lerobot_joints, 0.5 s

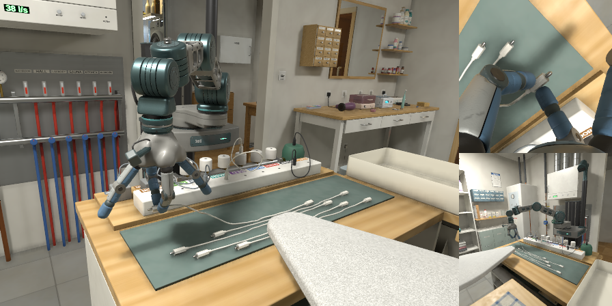R joints -4 46 58 51 3 74 137, 604 -331 891, -5 2 -100, -100 1 5, 8, tips 0 -13 157, 113 0 147, 0 13 157, -112 0 148. Torso joints 587. Base. Camera 1180 -540 1180, -80 53 -28, 54 84 4
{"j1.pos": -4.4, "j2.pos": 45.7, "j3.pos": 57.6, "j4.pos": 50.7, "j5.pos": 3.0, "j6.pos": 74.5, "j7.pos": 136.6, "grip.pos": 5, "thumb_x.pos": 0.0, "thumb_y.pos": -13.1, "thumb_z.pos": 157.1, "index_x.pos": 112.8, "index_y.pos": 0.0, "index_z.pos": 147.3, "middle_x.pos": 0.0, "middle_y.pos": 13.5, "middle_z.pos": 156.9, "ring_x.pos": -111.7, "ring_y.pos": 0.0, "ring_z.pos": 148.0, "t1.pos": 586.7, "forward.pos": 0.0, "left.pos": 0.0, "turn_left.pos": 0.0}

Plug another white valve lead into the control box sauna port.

{"j1.pos": -11.7, "j2.pos": 50.8, "j3.pos": 45.0, "j4.pos": 68.2, "j5.pos": 23.6, "j6.pos": 79.8, "j7.pos": 132.9, "grip.pos": 1, "thumb_x.pos": 0.0, "thumb_y.pos": -11.0, "thumb_z.pos": 156.2, "index_x.pos": 114.8, "index_y.pos": 0.0, "index_z.pos": 146.2, "middle_x.pos": 0.0, "middle_y.pos": 10.5, "middle_z.pos": 155.2, "ring_x.pos": -112.1, "ring_y.pos": 0.0, "ring_z.pos": 147.4, "t1.pos": 586.7, "forward.pos": 0.0, "left.pos": 0.0, "turn_left.pos": 0.0}
